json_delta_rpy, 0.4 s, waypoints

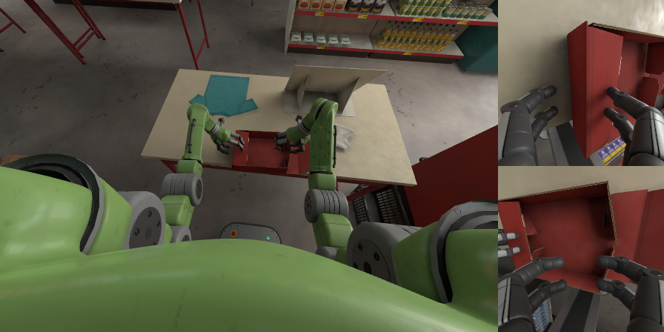R 507 -108 108, -2 34 -94, 6 -94 -34, 42, tips 18 -29 130, 18 29 130, -18 29 130, -18 -29 130. L 516 130 49, 0 -50 -87, 0 -87 50, 74, tips 18 46 146, 18 -45 146, -18 -45 147, -18 45 146. Base. Camera 91 6 768, 42 5 -91, 11 -99 0

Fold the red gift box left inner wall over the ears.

{"right": {"position": {"x": 13.1, "y": -62.3, "z": -8.3}, "rotation": {"roll": 1.2, "pitch": 0.2, "yaw": 0.2}, "grip": 0.38, "thumb": {"thumb_x": 0.0, "thumb_y": -2.9, "thumb_z": 0.0}, "index": {"index_x": 0.0, "index_y": 2.9, "index_z": 0.0}, "middle": {"middle_x": 0.0, "middle_y": 2.9, "middle_z": 0.0}, "ring": {"ring_x": 0.0, "ring_y": -2.9, "ring_z": 0.0}}, "left": {"position": {"x": -3.2, "y": -0.1, "z": -10.9}, "rotation": {"roll": 1.8, "pitch": 0.2, "yaw": -0.2}, "grip": 0.57, "thumb": {"thumb_x": 0.0, "thumb_y": -3.0, "thumb_z": 0.0}, "index": {"index_x": 0.0, "index_y": -0.3, "index_z": 0.0}, "middle": {"middle_x": 0.0, "middle_y": -0.3, "middle_z": 0.0}, "ring": {"ring_x": 0.0, "ring_y": -21.5, "ring_z": -1.3}}, "base": {"forward": 0.2, "left": 0.0, "turn_left": 0.0}}
